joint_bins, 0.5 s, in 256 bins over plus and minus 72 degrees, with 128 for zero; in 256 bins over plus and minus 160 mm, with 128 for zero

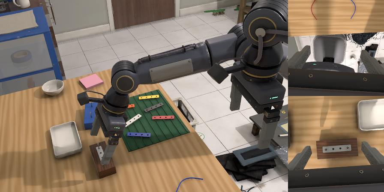R joints -4 61 -22 38 7 56 162, 759 -260 74, 42 7 -90, 15 -99 0, 110. L joints -41 39 3 64 -17 92 45, 442 -60 253, 0 0 -100, 0 -100 0, 110. Torso joints 440. Camera 733 352 686, -14 -79 -60, -97 22 -6

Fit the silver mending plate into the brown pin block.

120 112 125 140 126 133 130 255 128 128 128 128 128 128 128 255 128
